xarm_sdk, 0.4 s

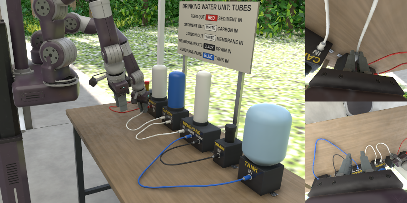R 268 -277 254, 22 20 -95, -4 98 20, 28. L 537 83 74, 31 22 -92, -57 82 0, 13. Base. Camera -117 -1291 636, 43 84 -32, 89 -45 2
right.set_servo_cartesian([268.4, -277.5, 253.8, 168.1, 12.6, 179.5])
right.set_gripper_position(251)
left.set_servo_cartesian([536.9, 82.5, 74.0, 179.8, 22.5, -145.5])
left.set_gripper_position(120)
base.move(0.0, 0.0, 0.0)

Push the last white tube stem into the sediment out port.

right.set_servo_cartesian([268.5, -277.2, 254.0, 168.1, 12.6, 179.5])
left.set_servo_cartesian([539.6, 47.0, 84.6, 179.9, 17.1, -174.9])
left.set_gripper_position(0)
base.move(-0.1, 0.0, 0.0)
